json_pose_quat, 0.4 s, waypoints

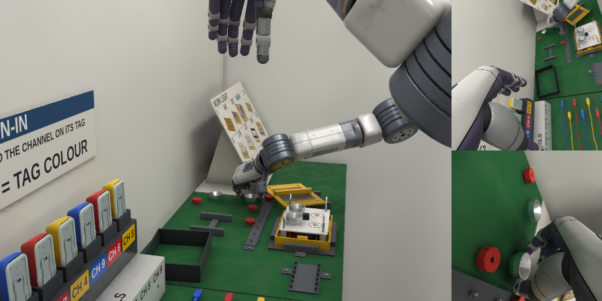R 549 -428 19, -10 -57 -82, 98 -17 1, 20, tips 15 22 124, 15 72 126, 6 44 69, -10 40 61, -21 40 55. L 440 270 479, 0 0 -100, -42 91 0, 96, tips 15 12 123, 21 -106 124, 4 -106 125, -13 -107 122, -28 -104 102. Base. Camera 307 1038 538, 20 -95 -25, -98 -22 2
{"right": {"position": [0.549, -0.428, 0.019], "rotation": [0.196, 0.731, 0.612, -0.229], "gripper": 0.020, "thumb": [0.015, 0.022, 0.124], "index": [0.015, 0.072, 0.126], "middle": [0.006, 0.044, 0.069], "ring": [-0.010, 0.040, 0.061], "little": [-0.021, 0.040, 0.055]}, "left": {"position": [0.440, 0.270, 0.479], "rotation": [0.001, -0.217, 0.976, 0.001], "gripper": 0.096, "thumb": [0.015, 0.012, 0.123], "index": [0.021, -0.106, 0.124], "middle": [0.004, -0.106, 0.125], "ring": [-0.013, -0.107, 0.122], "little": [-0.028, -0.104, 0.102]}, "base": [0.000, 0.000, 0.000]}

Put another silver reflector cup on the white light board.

{"right": {"position": [0.549, -0.427, 0.044], "gripper": 0.006, "thumb": [0.015, 0.029, 0.123], "index": [0.015, 0.065, 0.125], "middle": [0.006, 0.045, 0.064], "ring": [-0.010, 0.041, 0.058], "little": [-0.021, 0.040, 0.053]}}
